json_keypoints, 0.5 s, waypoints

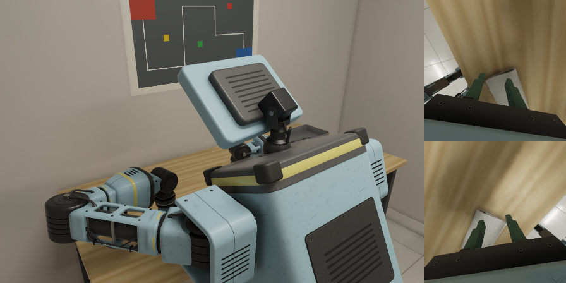R 444 -154 90, 1 0 -100, -73 -68 -1, 45. L 407 184 91, 0 -1 -100, 87 -49 0, 45. Base. Camera -377 532 779, 76 -52 -39, -57 -82 -2
{"right": {"points": [442.5, -153.5, 210.4, 467.8, -131.2, 90.7, 419.9, -175.9, 90.2]}, "left": {"points": [407.6, 184.6, 210.5, 435.5, 168.0, 90.5, 378.7, 199.7, 90.5]}, "base": [0.0, 0.0, 0.000]}

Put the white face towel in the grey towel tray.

{"right": {"points": [441.2, -133.5, 197.6, 458.3, -103.8, 77.8, 426.3, -162.6, 77.4]}, "left": {"points": [411.9, 163.0, 197.1, 434.0, 136.6, 77.0, 387.8, 188.6, 77.2]}, "base": [0.1, 0.0, 0.000]}
